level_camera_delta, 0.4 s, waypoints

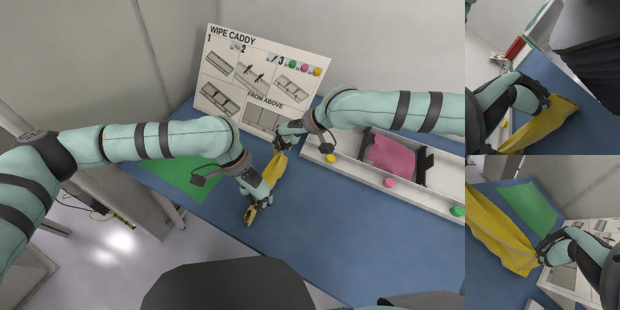R 152 466 348, 6 100 -4, -87 7 50, 0, tips 15 43 101, 20 52 105, 4 35 102. L 58 465 185, 6 100 -3, -86 6 50, 0, tips 14 -35 102, 20 -48 105, 5 -47 105. Base. Camera 577, 1 82 57, 100 -1 0

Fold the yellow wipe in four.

R460540520492500486500t500505498i499493498m500500500 L460540520492500486500t500490496i498508497m500508496 B500500500
